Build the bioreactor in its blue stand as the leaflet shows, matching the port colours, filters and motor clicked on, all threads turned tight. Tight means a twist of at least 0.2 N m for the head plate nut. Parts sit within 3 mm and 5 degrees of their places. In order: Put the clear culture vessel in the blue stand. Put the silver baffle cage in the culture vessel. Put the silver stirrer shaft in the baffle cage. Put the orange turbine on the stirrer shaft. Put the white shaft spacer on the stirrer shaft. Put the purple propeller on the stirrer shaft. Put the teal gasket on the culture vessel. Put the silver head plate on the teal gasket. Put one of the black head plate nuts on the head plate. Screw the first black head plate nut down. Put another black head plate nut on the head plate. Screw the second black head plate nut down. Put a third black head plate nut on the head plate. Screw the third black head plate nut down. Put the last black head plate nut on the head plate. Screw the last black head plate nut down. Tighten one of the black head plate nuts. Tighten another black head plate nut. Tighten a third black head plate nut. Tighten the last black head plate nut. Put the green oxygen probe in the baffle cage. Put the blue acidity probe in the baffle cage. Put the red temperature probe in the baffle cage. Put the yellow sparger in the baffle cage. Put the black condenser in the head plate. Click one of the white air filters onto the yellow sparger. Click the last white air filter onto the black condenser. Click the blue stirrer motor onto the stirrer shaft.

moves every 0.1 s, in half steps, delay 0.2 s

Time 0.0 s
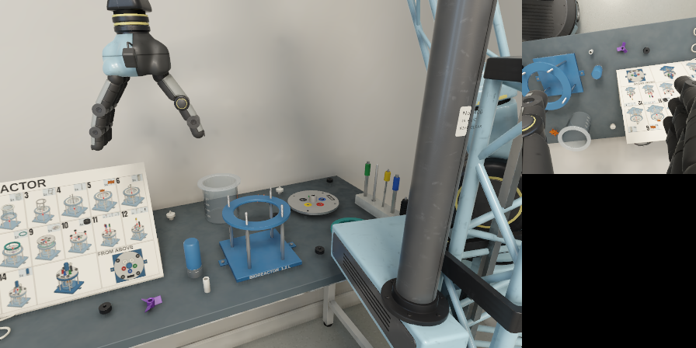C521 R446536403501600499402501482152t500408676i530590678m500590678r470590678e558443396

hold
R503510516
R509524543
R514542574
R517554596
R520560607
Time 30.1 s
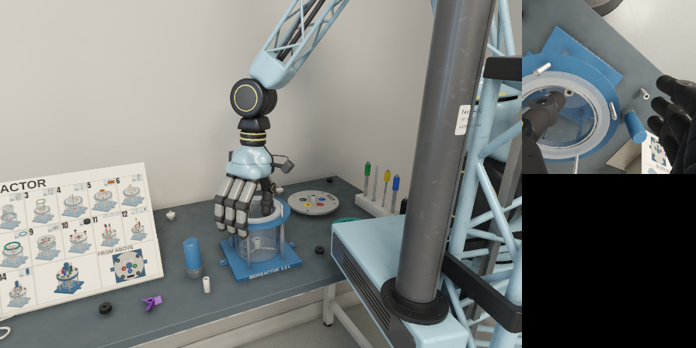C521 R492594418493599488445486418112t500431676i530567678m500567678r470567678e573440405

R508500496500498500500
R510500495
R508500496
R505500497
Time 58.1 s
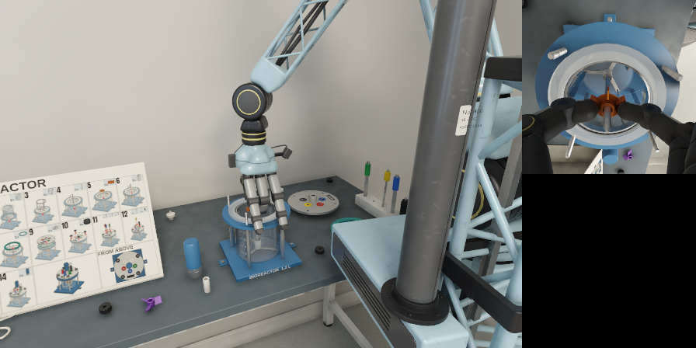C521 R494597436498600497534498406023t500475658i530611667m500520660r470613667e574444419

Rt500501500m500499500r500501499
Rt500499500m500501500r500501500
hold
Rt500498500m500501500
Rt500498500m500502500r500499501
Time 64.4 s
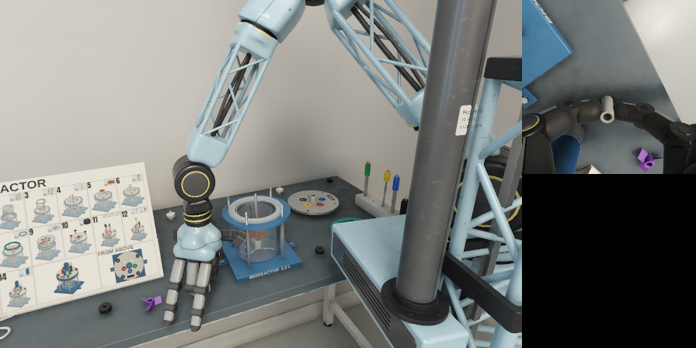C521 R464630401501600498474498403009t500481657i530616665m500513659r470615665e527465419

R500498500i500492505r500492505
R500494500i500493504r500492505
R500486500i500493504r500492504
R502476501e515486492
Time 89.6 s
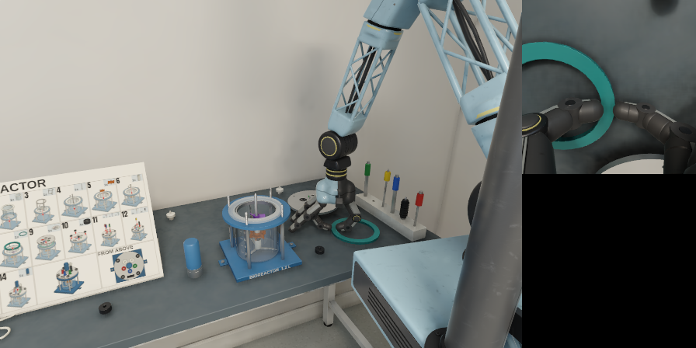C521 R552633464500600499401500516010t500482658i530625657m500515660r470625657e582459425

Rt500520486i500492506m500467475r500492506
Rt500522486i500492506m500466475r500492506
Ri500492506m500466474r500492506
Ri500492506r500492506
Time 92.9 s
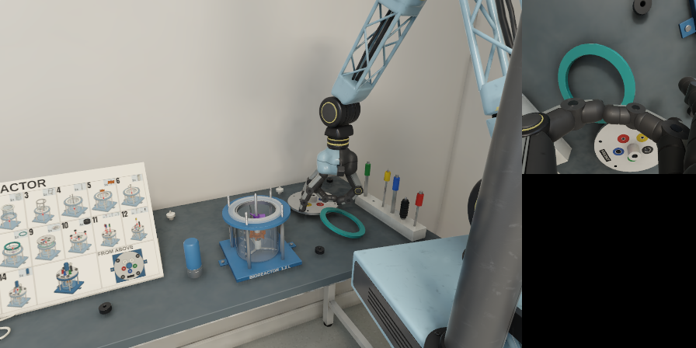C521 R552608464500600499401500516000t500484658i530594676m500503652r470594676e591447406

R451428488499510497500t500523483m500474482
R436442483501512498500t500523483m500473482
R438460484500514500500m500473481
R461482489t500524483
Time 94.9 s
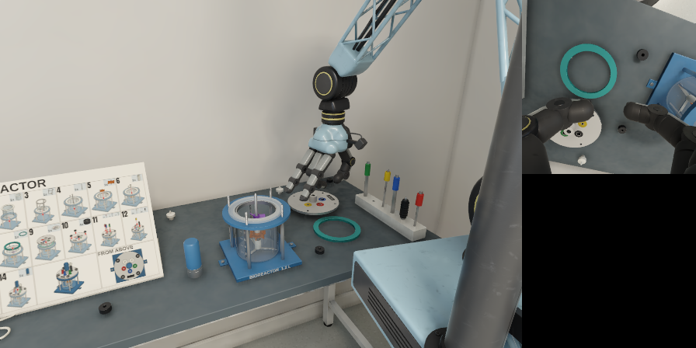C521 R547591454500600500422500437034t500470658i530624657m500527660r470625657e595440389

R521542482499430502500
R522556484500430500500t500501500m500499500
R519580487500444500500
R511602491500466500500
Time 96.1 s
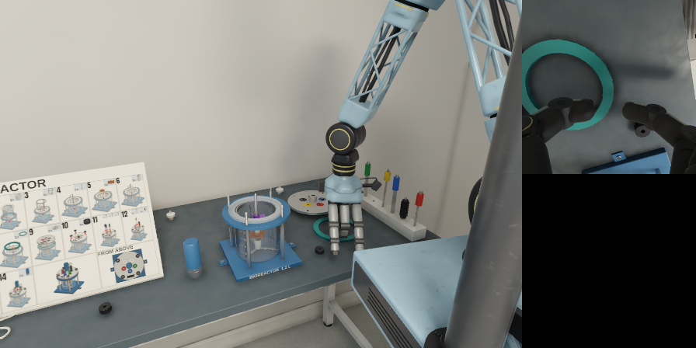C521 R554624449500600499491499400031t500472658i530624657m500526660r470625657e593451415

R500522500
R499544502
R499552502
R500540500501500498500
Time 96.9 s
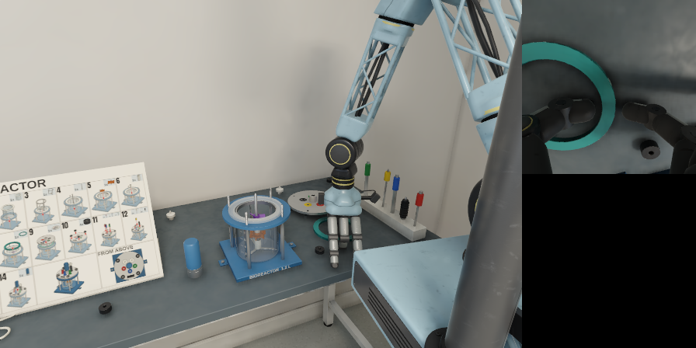C521 R554633449501600499491499400030t500472657i530624657m500525659r470625657e587456423

R500502500t500511496i500495504m500482492r500496504
Rt500519491i500493506m500471483r500493506
Rt500522488i500492506m500469480r500492506
Rt500519490i500492506m500476485r500492506
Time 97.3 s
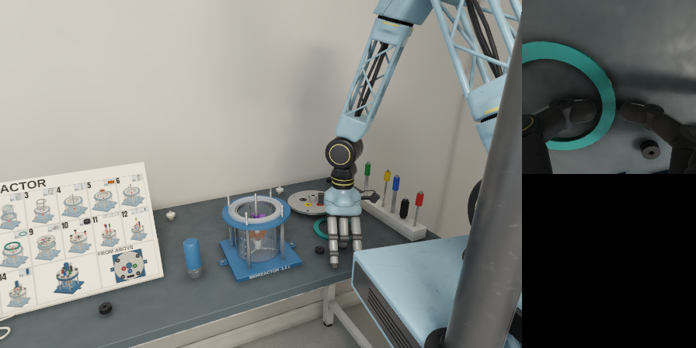C521 R554633449501600499491499400022t500475657i530623658m500520657r470622659e587457423

Rt500520489i500492506m500475485r500492506
Rt500521488i500492506m500473483r500492506
Rt500522488i500492505m500471482r500492506
Rt500522487i500492505m500470480r500492506
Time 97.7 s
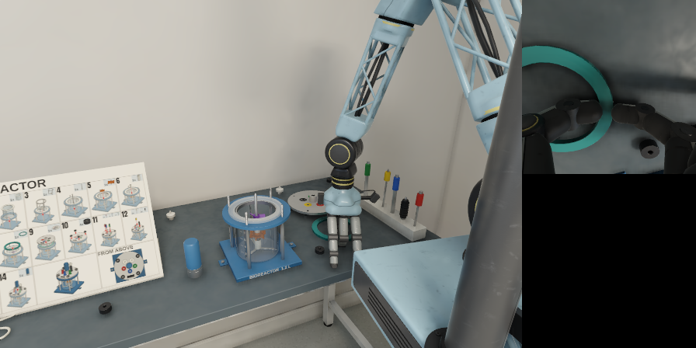C521 R554633449501600498491498400009t500481656i530618662m500513655r470618662e587457423

Ri500492505r500492506
Ri500492505r500492505
Rt500517490i500494504m500476485r500495504
Rt500506497i500499501m500491496r500499501
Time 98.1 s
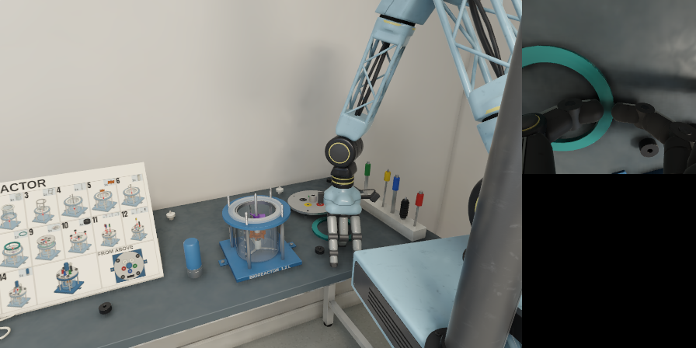C521 R554633449501600498491498400008t500482657i530614665m500513657r470615665e588456423

Rt500499500i500501499m500499500r500501499
Rm500501500r500502499
Rt500498500
Ri500499501m500502500r500499501
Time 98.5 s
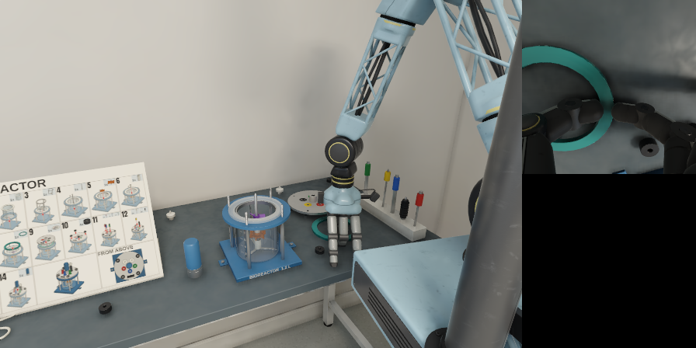C521 R554633449500600498491498400008t500481657i530614665m500513657r470616665e588457423

Rt500496500m500503500
Rt500494500i500502499m500507501r500501499
Rt500496500i500506496m500506502r500505496
Rt500498501i500507495r500506494
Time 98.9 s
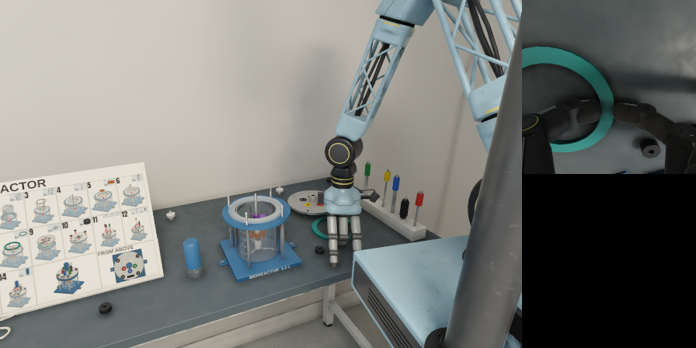C521 R554633449500600498491498400012t500479657i530615664m500515657r470617663e588457424

Ri500508494m500502502r500504496
Rr500503497
Ri500502498m500501501r500507493
Rr500505495
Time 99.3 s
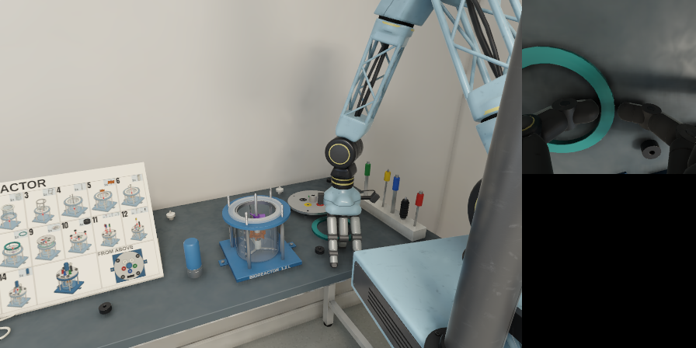C521 R554633449501600499491499400021t500476657i530622659m500520659r470621661e587457423

hold
Rt500502501m500499501
Rt500505501m500496501
Rt500505500r500504497
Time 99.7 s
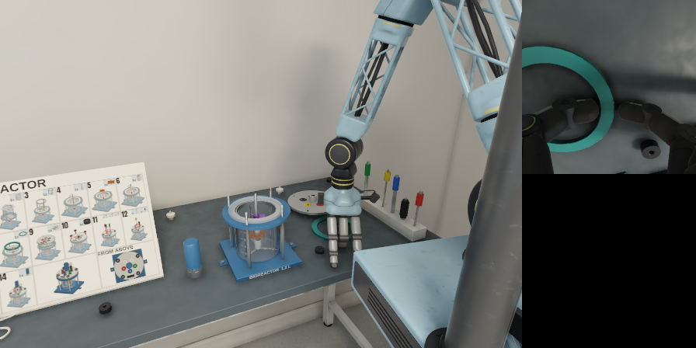C521 R554633449501600499491499400022t500476658i530624657m500521660r470621660e587456423

Rt500504500m500495500
Rt500504500m500495500
Rm500495500
Rt500498500m500499500
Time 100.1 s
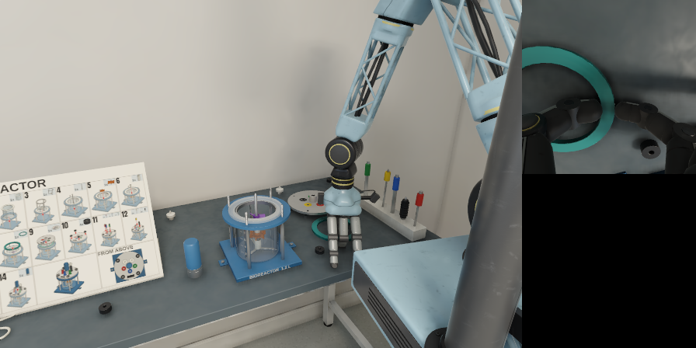C521 R554633449501600499491499400013t500480658i530624657m500516660r470624658e587456423

Rt500506496i500497503m500488493r500498502
Rt500514491i500494505m500476484r500494505
Rt500521486i500493506m500468475r500493506
Rt500520487i500492506m500470477r500492506
Rt500522486i500492506m500467476r500492506
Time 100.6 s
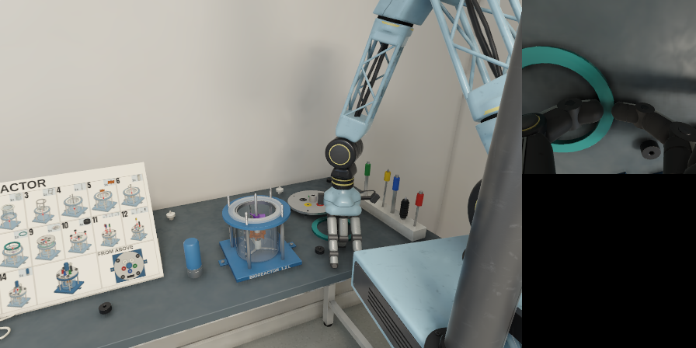C521 R554633449501600499491499400008t500481657i530622659m500513659r470623659e587457423

Ri500492506
Ri500492506r500492506
Ri500492506r500492506
hold
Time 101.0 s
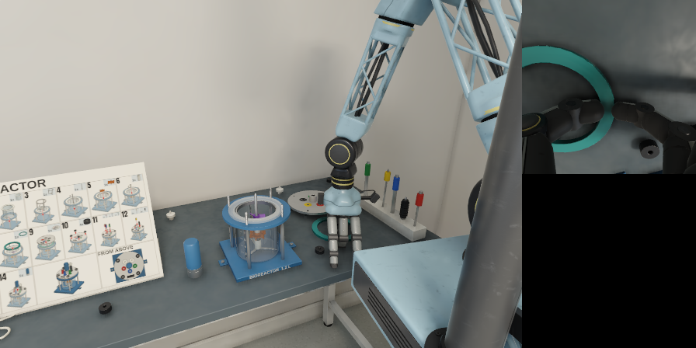C521 R554633449501600498491498400008t500482657i530618662m500513660r470618662e588457423

R501502503
R501500503i500492505m500467474r500492506
hold
R501500503t500522485i500492505
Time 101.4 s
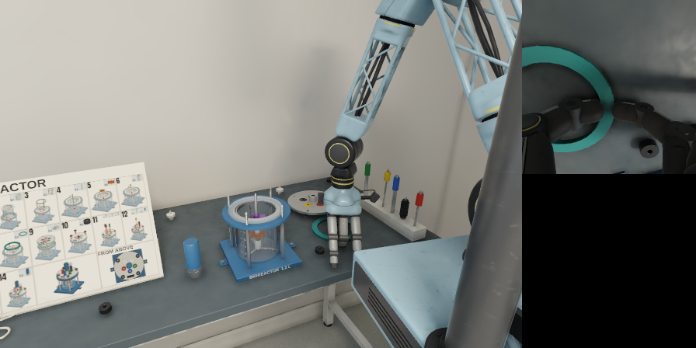C521 R554633449501600497491497400007t500482657i530616664m500513660r470617664e588457424

R501498503i500492505r500492505
hold
R501498503i500492505r500492505
R499498502i500492505r500492505
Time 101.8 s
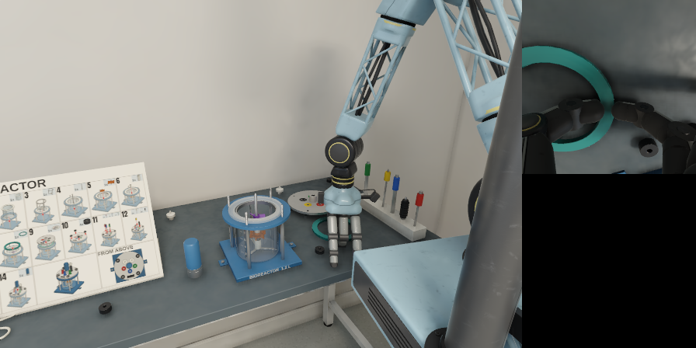C521 R554633449500600497491497400007t500482658i530613666m500513660r470614666e589457424

R499492502
R499484502i500492505r500492505
R501476503i500492505r500492505
R502470501i500492504r500492505
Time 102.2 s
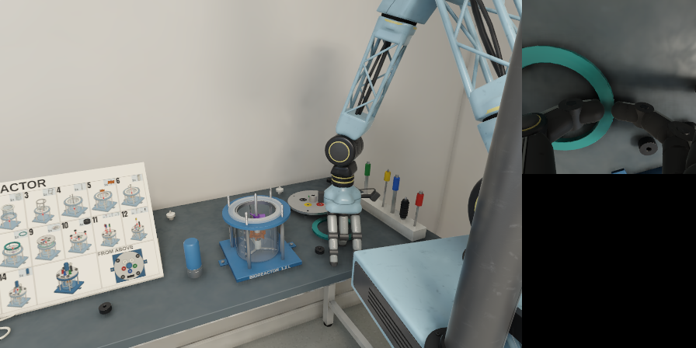C521 R554632449500600497491497400007t500482658i530609669m500513660r470610668e589456423

R500466500i500491504r500493504
R500466500
R500478500
hold
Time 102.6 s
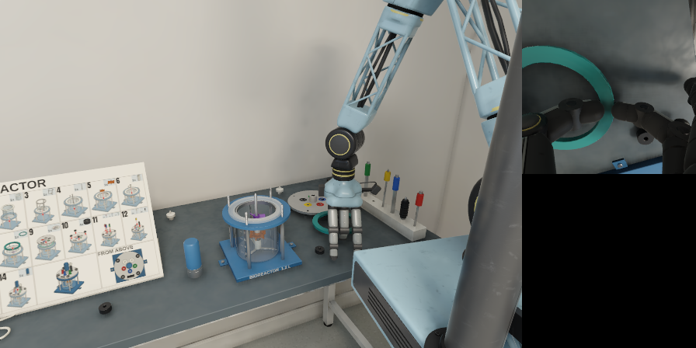C521 R554626449501600499491499400007t500482658i530599674m500513660r470600674e592453418

hold
hold
R500480500
R500458500
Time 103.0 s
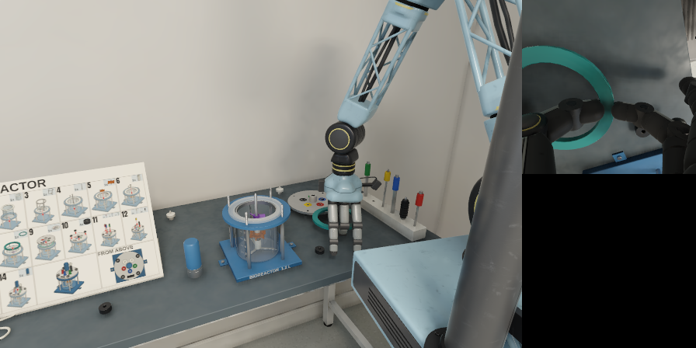C521 R554624449501600499491499400007t500482658i530595676m500513660r470598675e593451415

R498434499
R493422496
R480416491500498500500
R466416482500496500500
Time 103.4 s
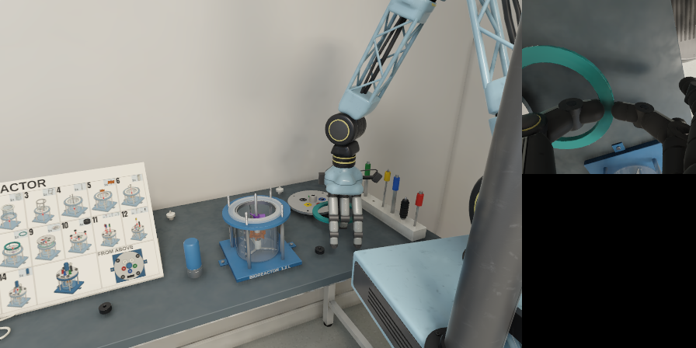C521 R554616449501600499491499400007t500482658i530595676m500513660r470598675e596448409

R451424476500496500500
R440432470499494502500
R432442465499494502500
R428448464499494502500
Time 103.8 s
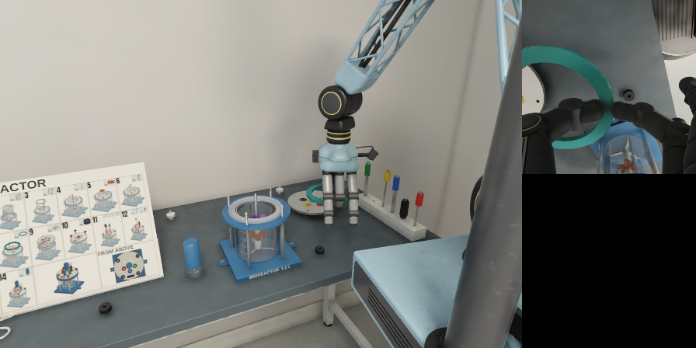C521 R547599446501600500493500400007t500482658i530595676m500513660r470598675e598441393

R424454462501494503500
R423460460501492503500
R421462459499492502500
R421462459499492502500
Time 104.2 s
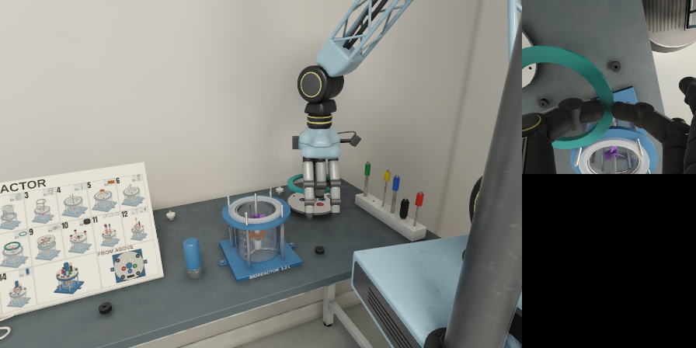C521 R533588438500600500497500400007t500482658i530595676m500513660r470598675e595439383

R421464459499494502500
R419466459501494503500
R417474458499492502500
R419486459499492502500
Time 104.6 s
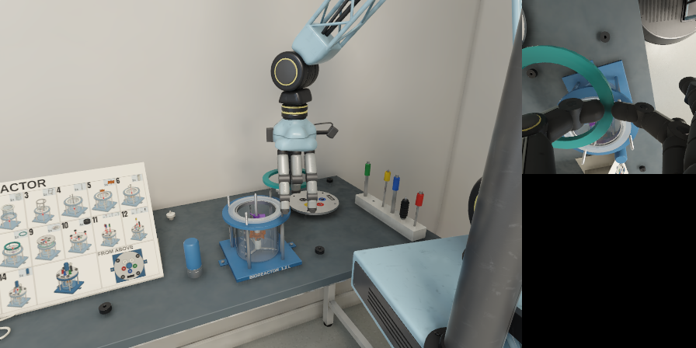C521 R517581430499600500502500400007t500482658i530595676m500513660r470598675e592438380

R433512466499494502500
R449534475501496503500
R473544487
R491538495
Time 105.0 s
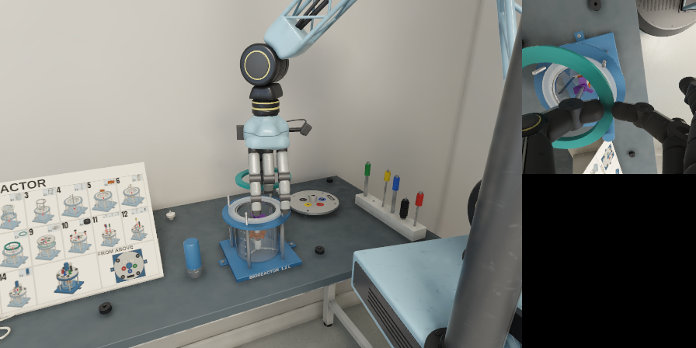C521 R501578422499600500507500400007t500482658i530595676m500513660r470598675e587440386

R502522501
hold
hold
hold
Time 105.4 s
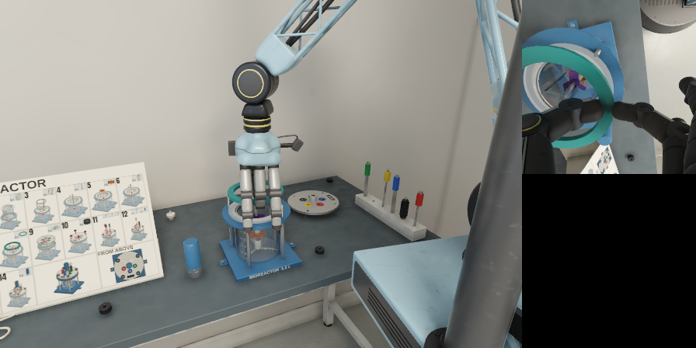C521 R497586420498600500508500400007t500482658i530595676m500513660r470598675e583443392

R500506500508500502500
R500512500513500504500
R501518498514498502500
R502520501510500501500
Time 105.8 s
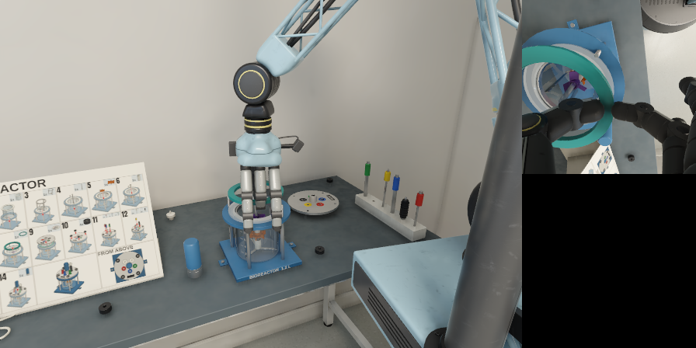C521 R497586421497600502508502400007t500482658i530595676m500513660r470598675e583442392

R499520502506500502500
R501518498
R503522499
R502524501
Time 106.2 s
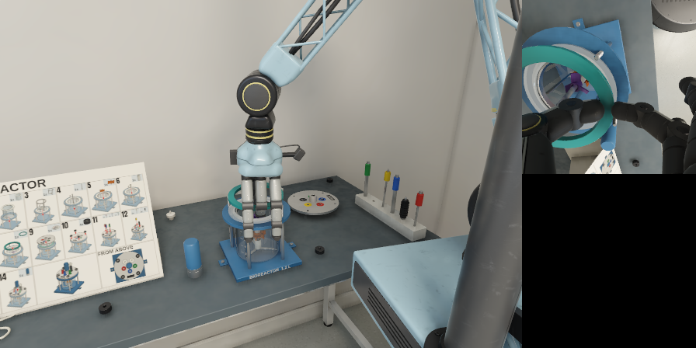C521 R497590421496600509508509401007t500482658i530595676m500513660r470598675e581442391

R500522500
R500518500
R500512500
hold
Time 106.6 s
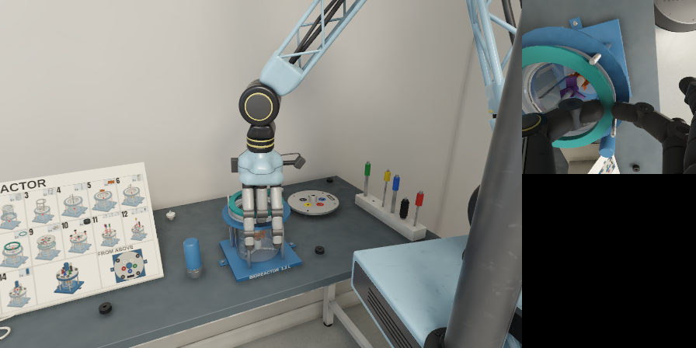C521 R497595420496599509508509401007t500482658i530595676m500513660r470598675e579444394

hold
hold
Rt500513492m500480487
Rt500501499m500497499
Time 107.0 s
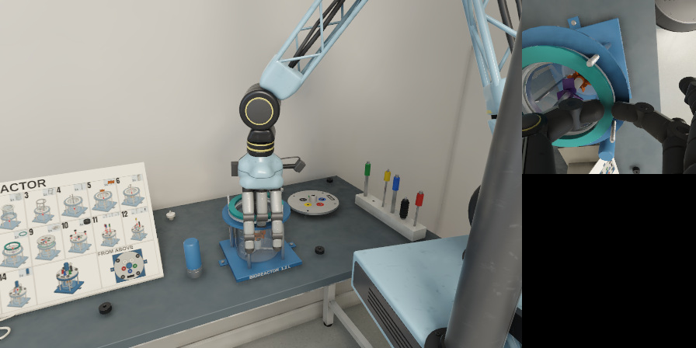C521 R497597420496599509508509401007t500482658i530595676m500513660r470598675e578444395

Rt500499500m500500501
Rm500501500
Rt500499500m500501500
Rt500498500m500502499
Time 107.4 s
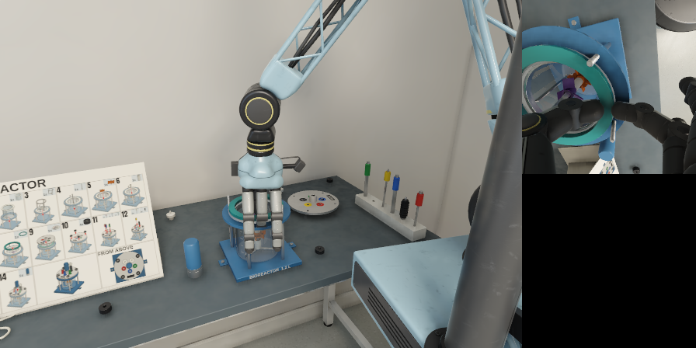C521 R497596420496599509508510401009t500481658i530595676m500514660r470598675e578444395

Rt500495500i500502499m500505500r500502499
Rt500494500i500514493m500507500r500514492
Rt500496500i500517491m500505500r500516490
Rt500499500i500520488r500515490
Ri500515490r500512491
Ri500512491r500511491
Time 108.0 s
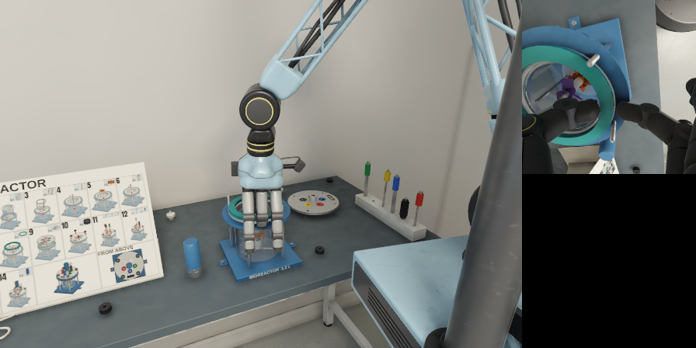C521 R497597420496599509508510401020t500477658i530605671m500520660r470608670e578444395

Ri500508493r500509493
Ri500505496r500506495
Ri500503497
hold
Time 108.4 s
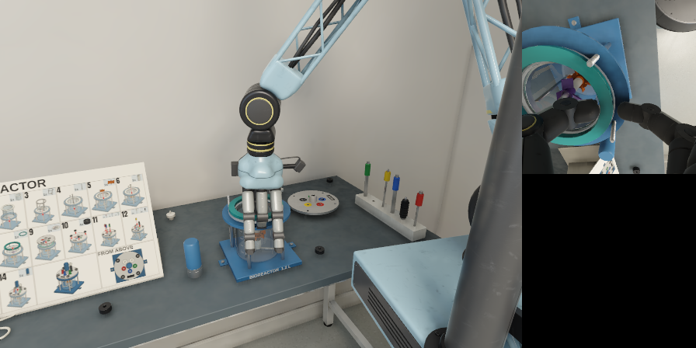C521 R497597420496599509508510401020t500477658i530621660m500520660r470622659e578444394

R501502498r500501499
R501502496
R502502494
R502502494t500501500
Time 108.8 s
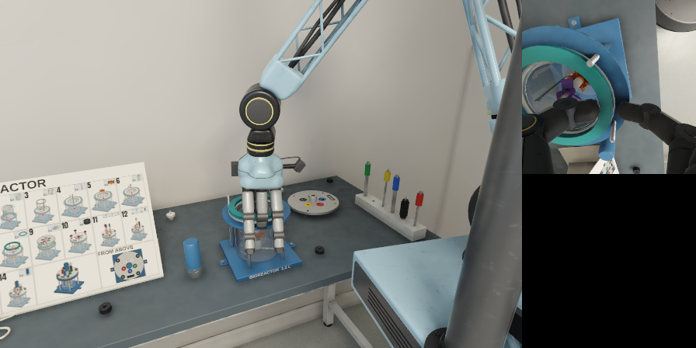C521 R497597420496599509508510401020t500477658i530624657m500520660r470623659e578444395

hold
hold
Rt500501500
hold
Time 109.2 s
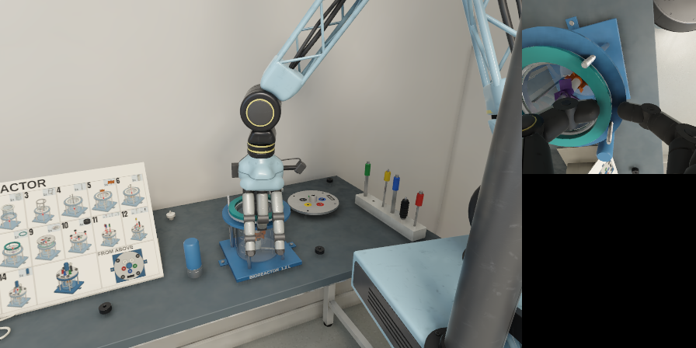C521 R497597420496599509508510401020t500477658i530624657m500520660r470623659e578444394

R500486500
R500456500
R510430514500506500500
R525422546498516499500
R540436578496526499500
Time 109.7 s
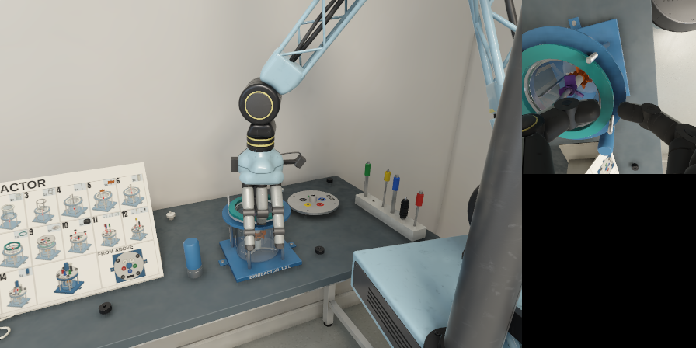C521 R497592420496599509508510401019t500478658i530624657m500520660r470623659e580443392

R551462601494534498500
R557484609494538498500
R559500614494540498500
R559504614496540499500
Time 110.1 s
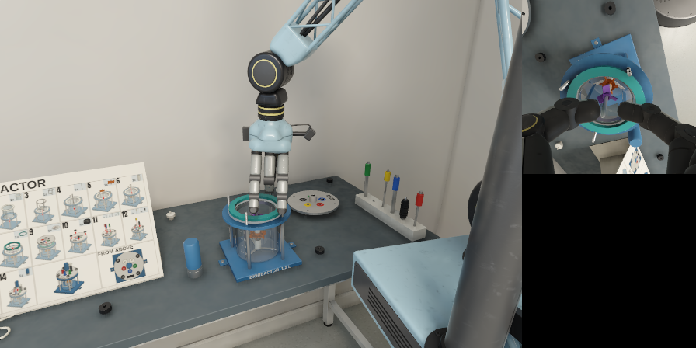C521 R506580436498600507489507401019t500478658i530624657m500520660r470623659e587440386

R559506614496540499500
R559506614498540499500
R560508612496540499500
R560506612496540499500
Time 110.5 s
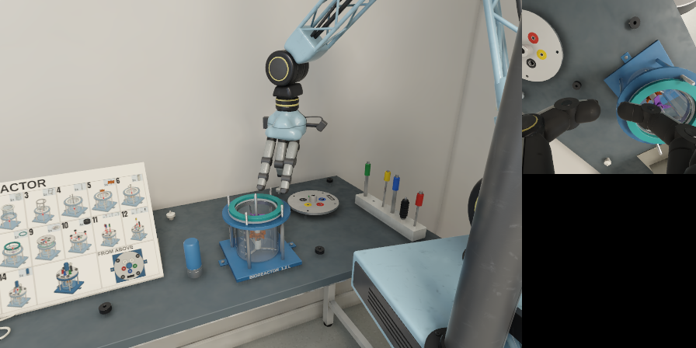C521 R518581459500600503462503408019t500478658i530624657m500520660r470623659e590443396

R559506614498538499500
R559512614497538501500
R559520610497538501500
R554538604497536501500
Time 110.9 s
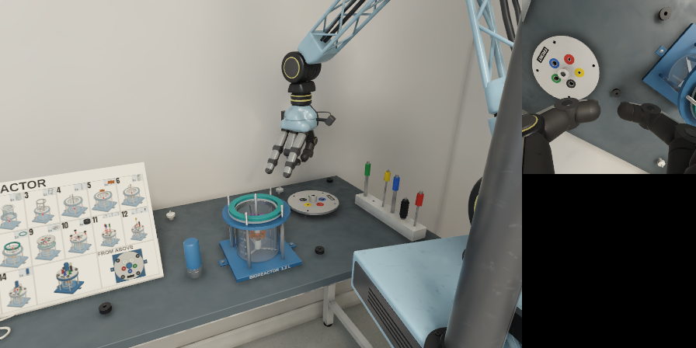C521 R530583482500600500438500422019t500478658i530624657m500520660r470623659e592448408

R547564589497532501500
R535588566499524502500
R521610538502514501500
R506610515
